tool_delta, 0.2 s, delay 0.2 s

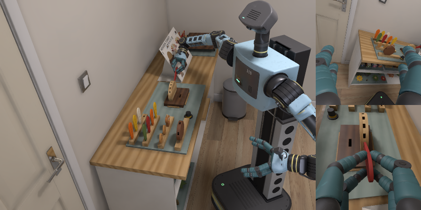R 33 979 1747, -34 60 -72, -93 -10 36, 1, tips 19 -8 130, 19 9 131, -19 8 131, -19 -9 130. L 262 803 745, -83 23 50, 41 -34 84, 112, tips 19 66 131, 19 -66 131, -19 -66 131, -19 66 131. Base. Camera 1125, -6 58 81, 100 10 0

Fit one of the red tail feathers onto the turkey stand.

R500499504500500500499t500509496i500486493m500487494r500512494 L500501500 B500500500
